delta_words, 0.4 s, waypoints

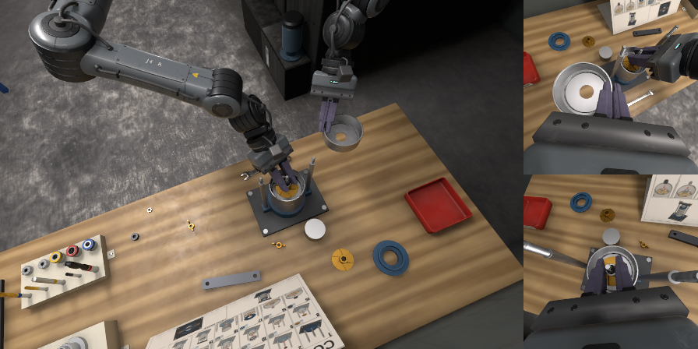R 19 667 284, 42 76 -49, -75 0 -66, 20. L 113 583 395, -15 76 -63, -97 0 23, 5. Base. Camera 821, -6 90 42, 100 7 0

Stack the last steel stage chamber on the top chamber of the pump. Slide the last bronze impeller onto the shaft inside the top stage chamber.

R down 1 open 13 L up 1 tipaway 0 close 5 B500500500
